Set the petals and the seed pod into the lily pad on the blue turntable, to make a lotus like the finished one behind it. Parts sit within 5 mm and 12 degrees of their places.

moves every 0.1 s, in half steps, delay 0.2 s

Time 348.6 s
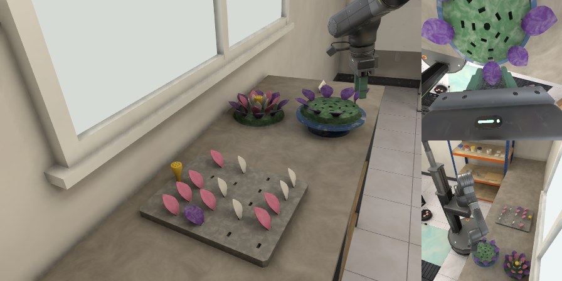C529 R609605493511599499513500599042e603494418

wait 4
R501500496
R501504496
R501508496
R501510496
R501508496
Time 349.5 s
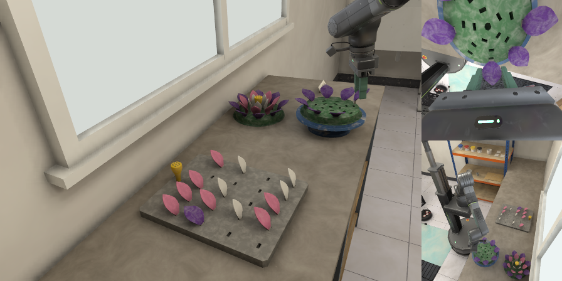C529 R609605493511599499513500599042e603493418

R501508496
R500510498
R500510498
R500508498
R502506498
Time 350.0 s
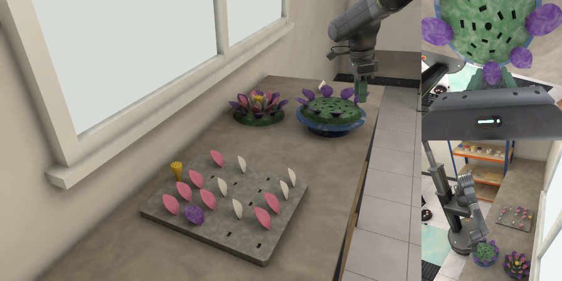C529 R609608492511599499513500599042e603495419

R502504498
hold
hold
R500498498500500500510
R500498498500500500505
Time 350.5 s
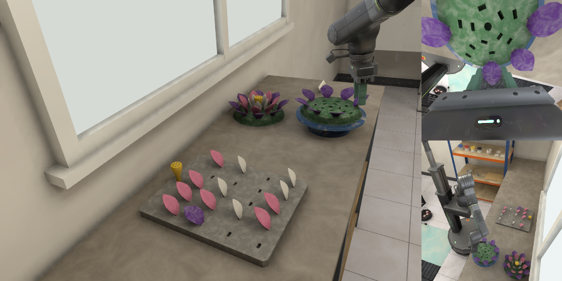C529 R609610492511599499513500599042e603495420

hold
hold
hold
hold
hold
R502488498
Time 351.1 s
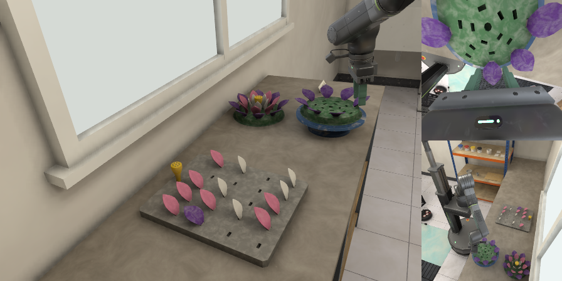C529 R609610492511599499513500599047e603496420

R502474498
R487452488500498500500
R468434472500494500500
R440438449500482502500
R414464430500466502500
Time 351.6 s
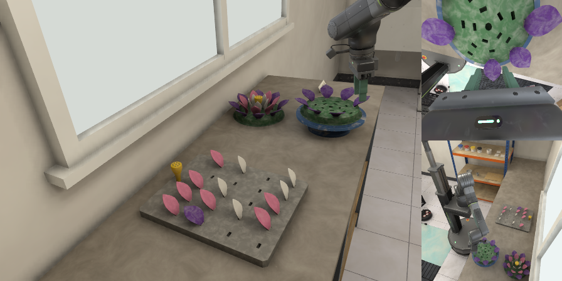C529 R608605492511599499512500599047e603493417

R398486419500450502500
R395496417498438502500
R395498417498432502500
R395500415498432502500
R395498415498432502500
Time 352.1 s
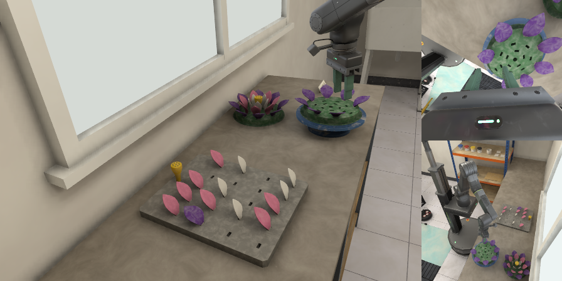C529 R586596474509600502476500597047e595482400

R395498415497430505500
R395498415497430505500
R395500415496432503500
R395498415496432503500
R395498415496432503500
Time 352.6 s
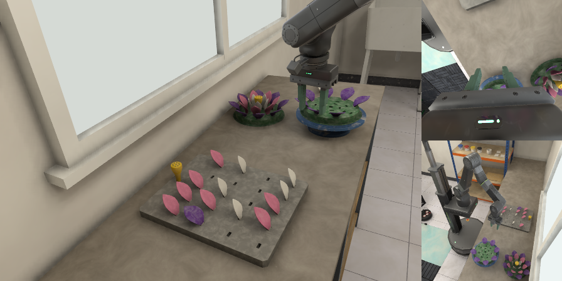C529 R557596452504600505422500562047e586477385

R395498415496432501500
R394500413496430501500
R394500413496430501500
R395498415496432501500
R395498417496432501500
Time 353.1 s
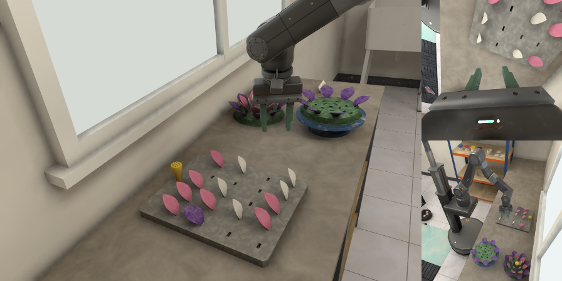C529 R528596429501600504400501502047e575478374

R395498417496430501500
R397502415496432501500
R397506415498434500500
R402520420498442498500
R411536426498452498500
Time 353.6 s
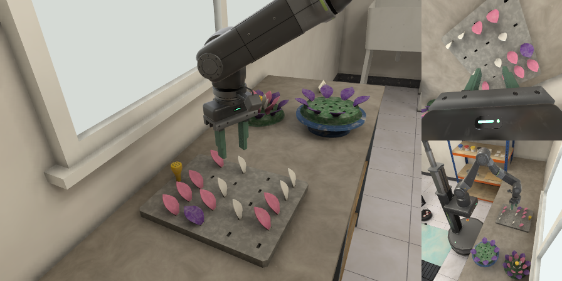C529 R499596406499600501419500441047e563482365

R433554444498468500500
R461562467498484502500
R483556487
R495538497
R502520500500500500500
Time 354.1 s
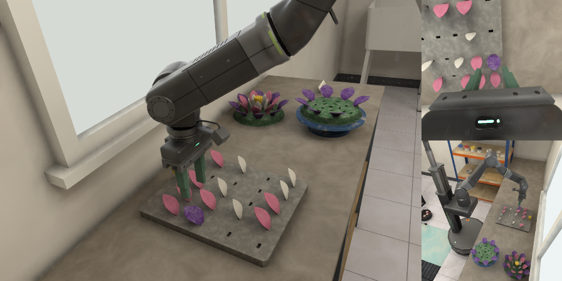C529 R479608389500600500447500415047e547493359

hold
hold
hold
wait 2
R503498504
hold
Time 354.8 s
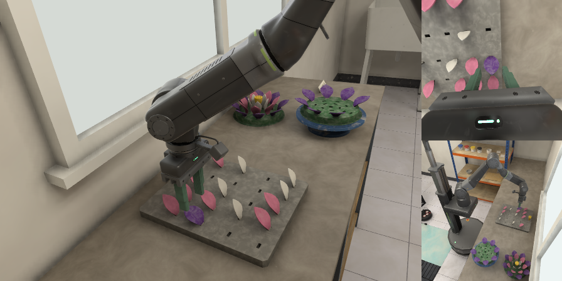C529 R478613388500600500447500415047e544496359

hold
hold
R502512500
R502528500
R502542500
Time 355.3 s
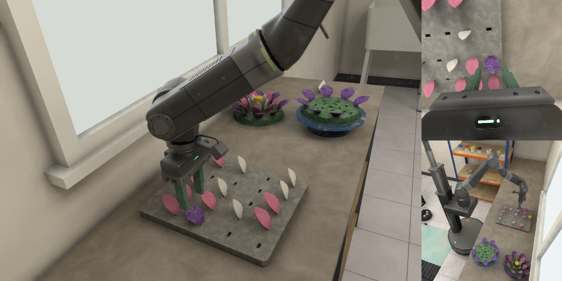C529 R478613389500600500447500415047e544496359

R504546499
R504538499
R502524502
R502510502
hold
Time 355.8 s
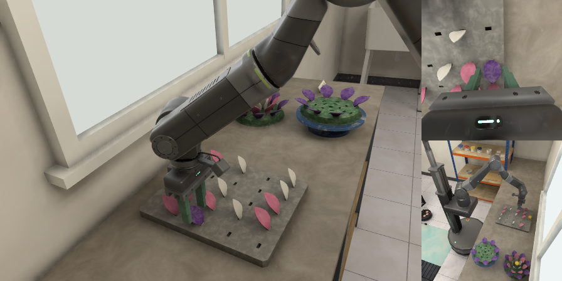C529 R478623389500600500447500415047e539501360

hold
hold
R502498500500500500489
hold
hold
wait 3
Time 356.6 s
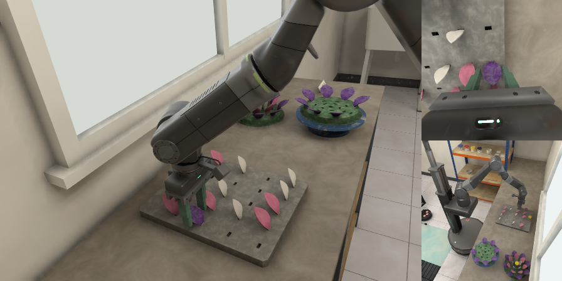C529 R478625389500600500447500415044e539502360

R502492500
R502478500
R502452500
R502420502
R512398508500510502500
R529388521500524502500
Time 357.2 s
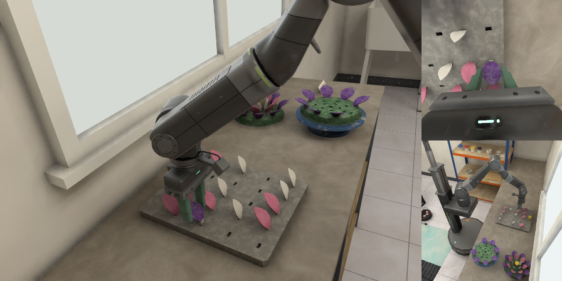C529 R478620389500600500447500415042e541499360

R553400538500544500500
R574426554500564500500
R591456567502578500500
R598478572502584500500
R601492573504586499500
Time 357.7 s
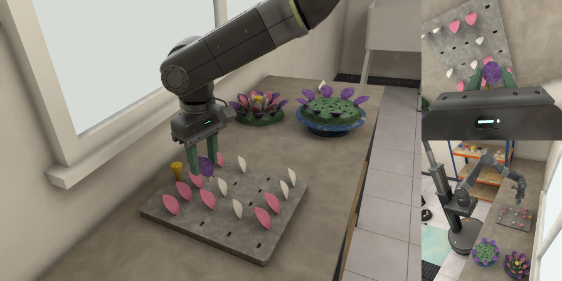C529 R488595397499600500423500436042e558485361

R601498573504586499500
R600500571504586499500
R600498571504586499500
R602498571504586499500
R602498571504586499500
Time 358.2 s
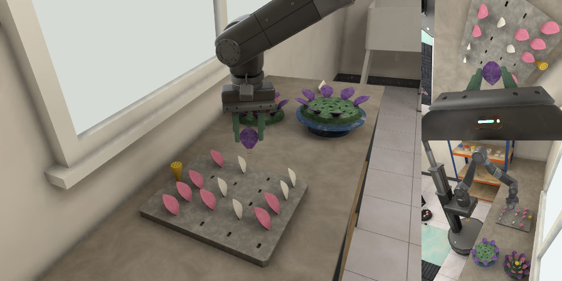C529 R515592416500600503401500511042e572478368

R600500571504586497500
R600498571502586498500
R600498571502586498500
R602498571501586496500
R600500569501586496500
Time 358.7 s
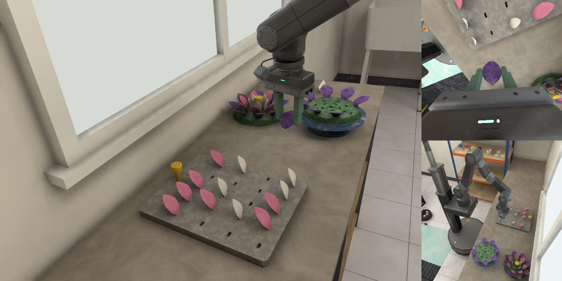C529 R542592436504600503439500580042e582475376

R600500569501586496500
R600498569501586496500
R600498567501586496500
R600498567501586496500
R600498569499582496500
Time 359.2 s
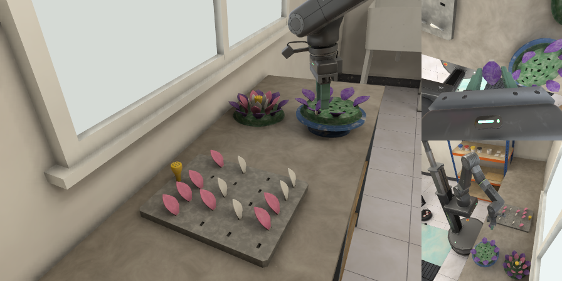C529 R569592455508600498516501599042e591477388

R598506568500570498500
R593516565500552498500
R572532551502532498500
R541548528502514498500
R516550509
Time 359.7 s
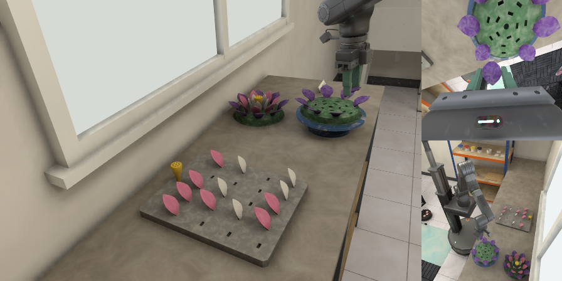C529 R596594474506599491575501566042e600483403

R504536501
R502518498
R502506498
R500500498
hold
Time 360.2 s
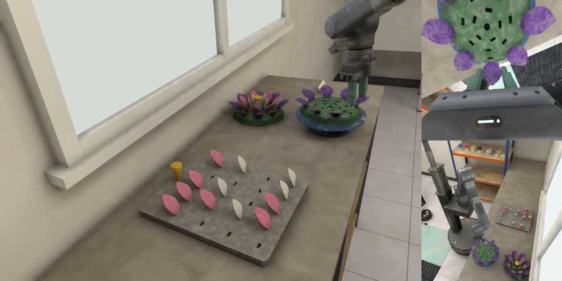C529 R601604479507599491579500561042e601488411

hold
hold
hold
R499498494
hold
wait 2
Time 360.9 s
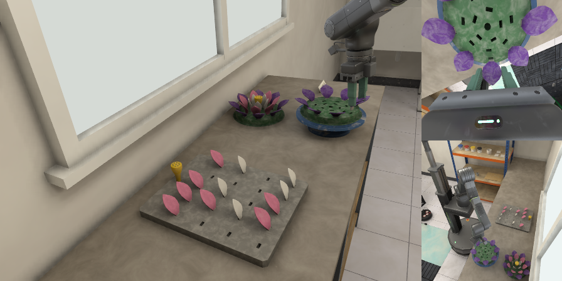C529 R601605478507599492579500561042e601488411

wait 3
R502500498
R499504496
R499508496
R499510496
R500510498
R500508498
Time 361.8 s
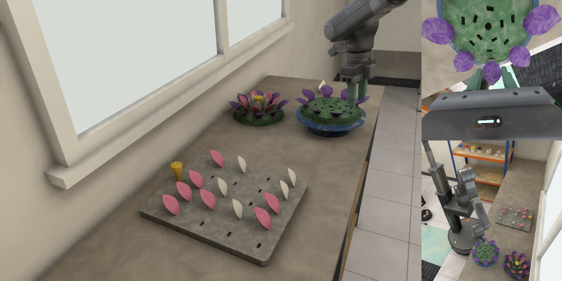C529 R601606478507599492579500561042e601489411

R502508498
R502508498
R502508498
R500506498
R500504498
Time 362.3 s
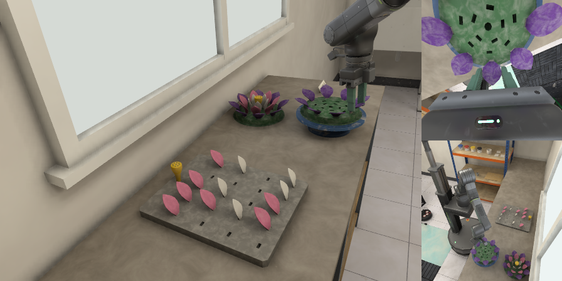C529 R601609478507599492579500561042e600490413

hold
hold
hold
R501498496500500502510
R501498496500500502503
R502492498
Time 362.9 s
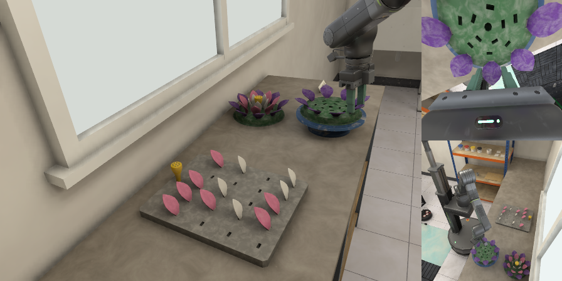C529 R601610478507599492579500561042e600491413

R500480498
R493462495500496500500
R473440489500486500500
R451434481500468500500
R429456474502442500500
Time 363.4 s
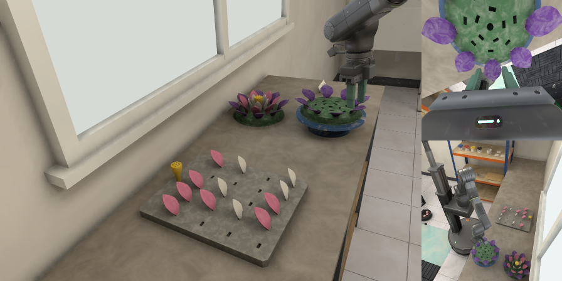C529 R600604478506599492578500563045e600489411

R417480472502424502500
R415492473501416504500
R419498474501412504500
R421500473500412502500
R421498473500412502500
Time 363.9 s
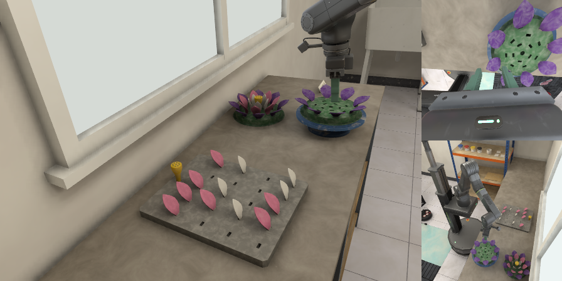C529 R580596471508600498526500596045e593483401

R421498473499412504500
R421498473499412504500
R421498471498412502500
R419498472498412502500
R419498472496412503500
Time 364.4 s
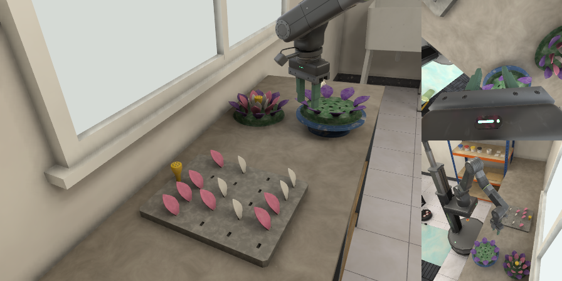C529 R558596465506600503446500584045e585483395

R421498471496412503500
R421498471496412503500
R421498471498412502500
R421500471498412500500
R423498471498412500500
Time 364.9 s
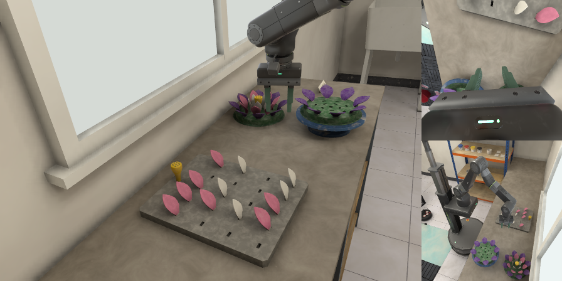C529 R536596458501600503401500517045e576484391

R421498471496412501500
R421500471496412499500
R416506470498412498500
R412516467500422500500
R407532466500446500500
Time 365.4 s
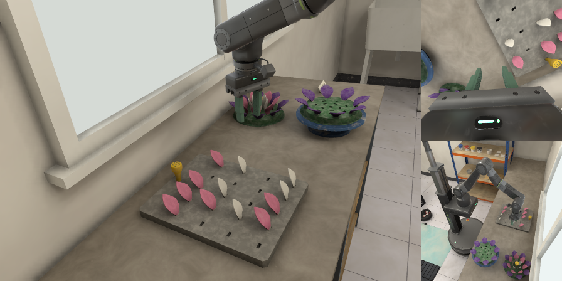C529 R514597450500600501421500439045e566489389

R416548470500470500500
R443560481500488500500
R473558489
R493542495
R500524498
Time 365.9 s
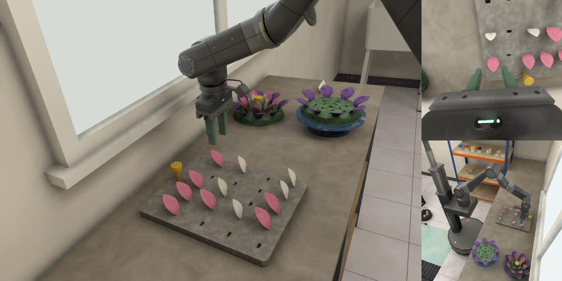C529 R493608443501600500447501415045e551500388

hold
hold
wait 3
R502500500
hold
R502498500
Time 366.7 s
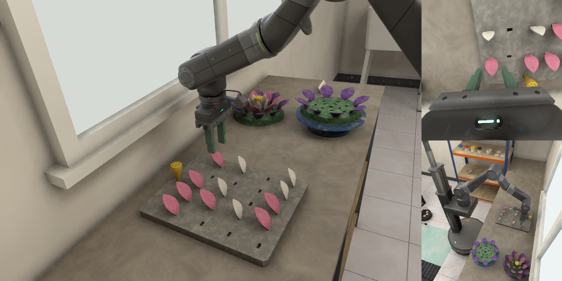C529 R493613443500600500447500415045e548504389

hold
R502498500
hold
R502508500
R502522498
R502536498
R502542498
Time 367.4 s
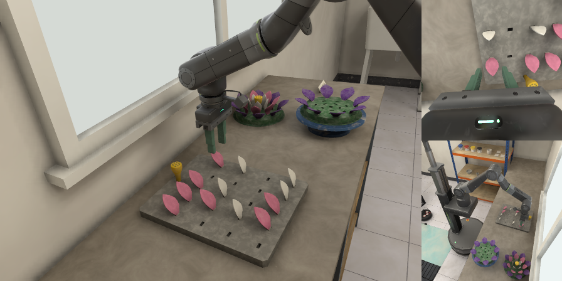C529 R493614443500600500447500415045e548504389

R502536500
R502524500
R502512500
hold
hold
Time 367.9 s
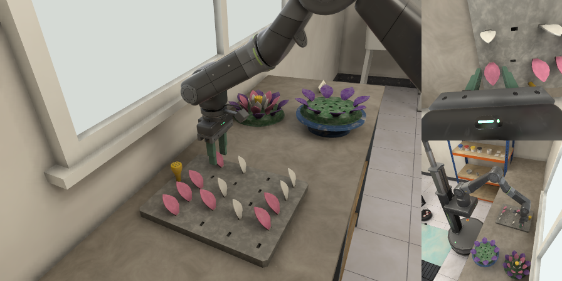C529 R493623443500600500447500415045e545508391

R502498498500500500483
hold
hold
hold
R500498500
R500486500
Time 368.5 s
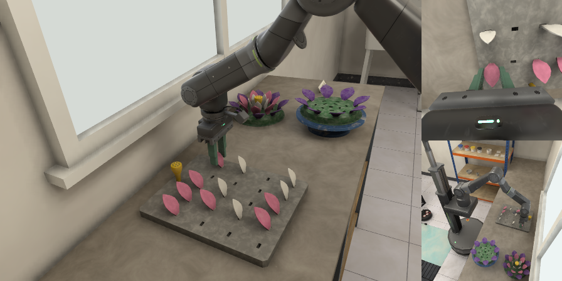C529 R493624443500600500447500415034e545509391

R500470500
R502442500
R504416499
R517394505500498500500
R535388513500494500500
R563404526500476502500
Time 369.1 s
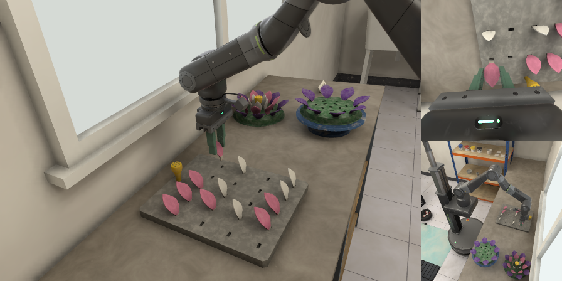C529 R493612443500600500447500415034e549503389

R589430537500456502500
R607460545500440502500
R614482548500430502500
R616494548501426504500
R616496548501424504500
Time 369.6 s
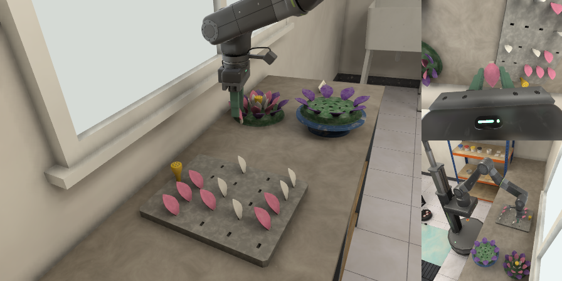C529 R511591451498600500475500403034e565489388

R616498548499424504500
R618500545498424502500
R618498545498426502500
R616498546498426502500
R618500547498424502500
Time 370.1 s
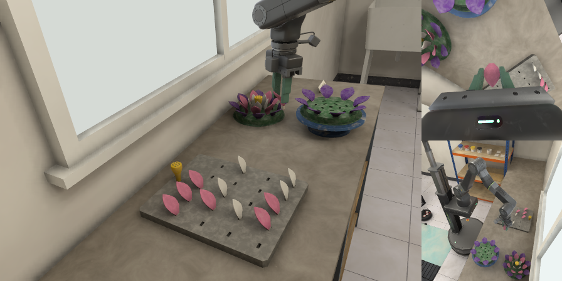C529 R543590465495600497543500410034e581484395

R618500545498424502500
R611510543498434502500
R600524539498448500500
R569544527498468500500
R535554511500484500500
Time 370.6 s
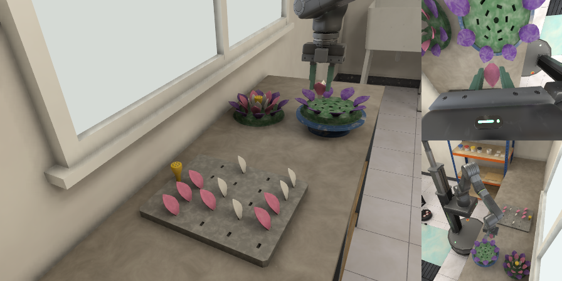C529 R574591478495600491590500456034e593486404

R510548500
R502530498
R502514498
R502504498
hold
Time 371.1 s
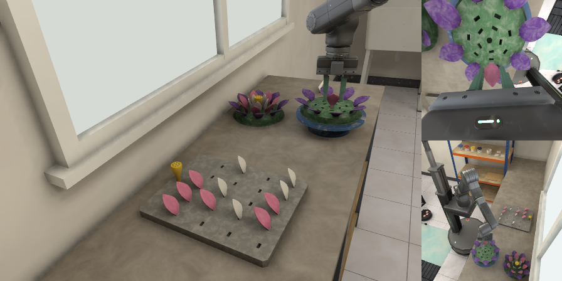C529 R584603482497599490596500471034e595491412

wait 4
R499496496
hold
R499498496
hold
hold
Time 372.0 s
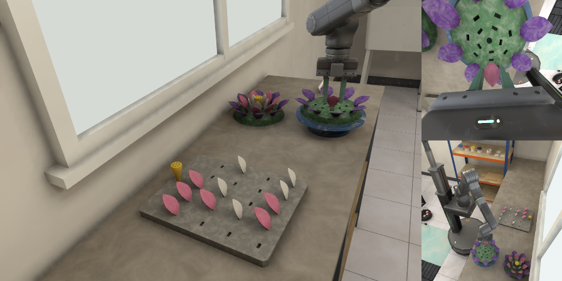C529 R584604482497599490596500471034e595491412

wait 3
R500500498
R500504498
R500508498
R502508498
R502510498
R502510498
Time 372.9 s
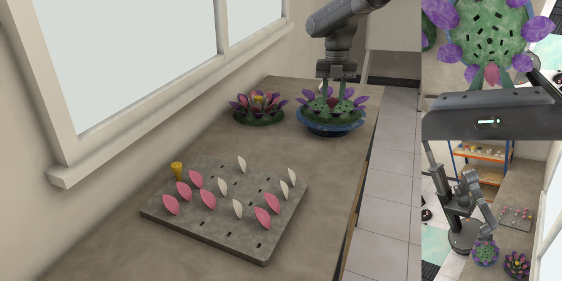C529 R583605482497599490596500471034e595492413

R500510498
R500508498
R500508498
R502506498
R502504498
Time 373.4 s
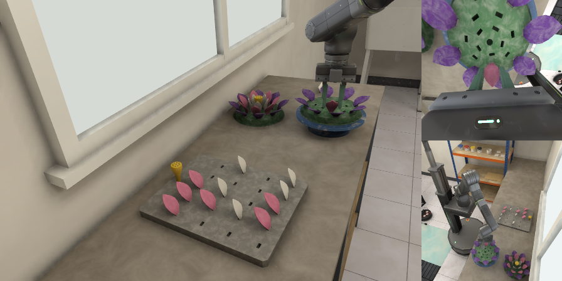C529 R583608482497599490596500471034e594493414

hold
hold
R500498498500500500510
R500498498500500500506
hold
R501498496
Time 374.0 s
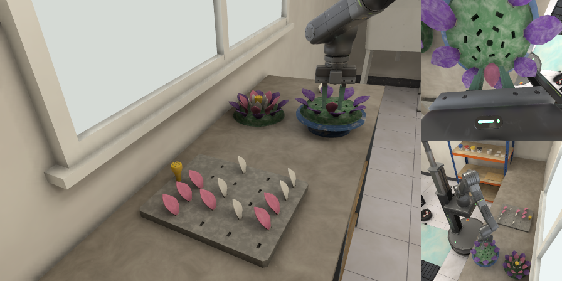C529 R583609482497599490596500471034e594494415

hold
hold
hold
R502488498
R502472498
R491452486500504500500
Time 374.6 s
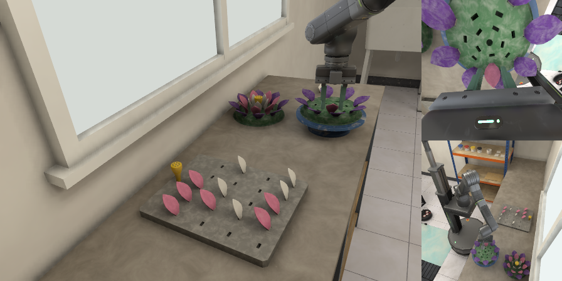C529 R583609482497599490596500471040e594494415

R476434464500510500500
R456440434502526500500
R440464406504546499500
R429486392504560497500
R424496389502566498500
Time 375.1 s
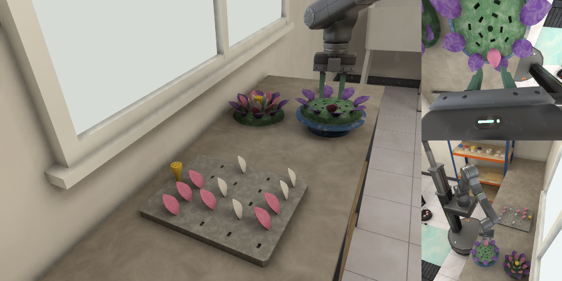C529 R578597474496599491592500461040e595485405

R424498389502568498500
R426498389502570498500
R426498389502570498500
R426498389502570498500
R428498388501570496500
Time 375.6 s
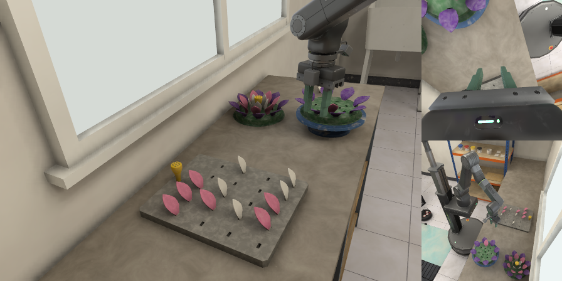C529 R558595445495600497554500416040e590475384

R428498388499570496500
R426502389500570498500
R426508389500570498500
R431522394497566496500
R437540403495560497500
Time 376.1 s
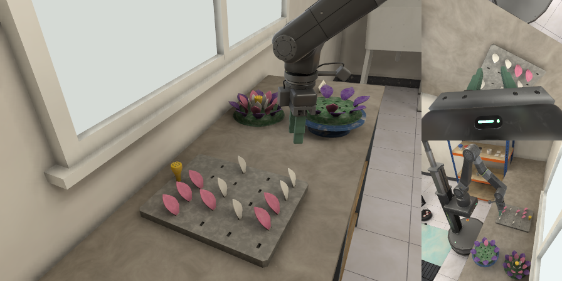C529 R538595415498600501492501400040e585472367

R453558428498544498500
R471566457498524500500
R488558480498510500500
R497540495
R500520500500502502500
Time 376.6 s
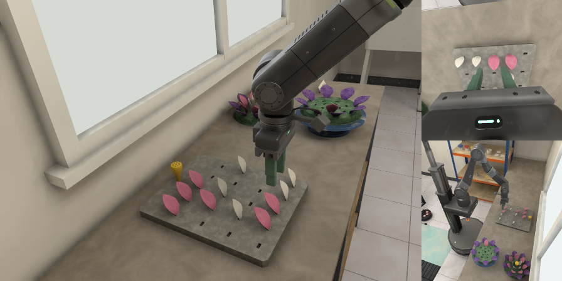C529 R524607393501600500449501414040e571476360

hold
R502500500
hold
hold
hold
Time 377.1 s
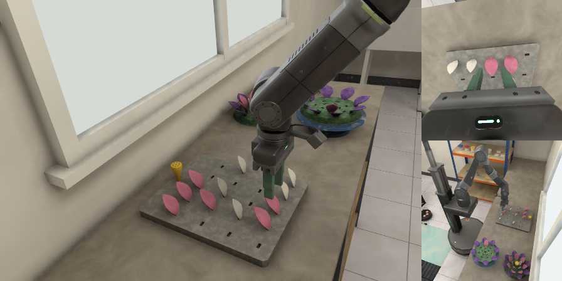C529 R523613392500600500447500415040e567479361

hold
R502498502
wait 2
R502502500
R502512500
R502524500
R502536500
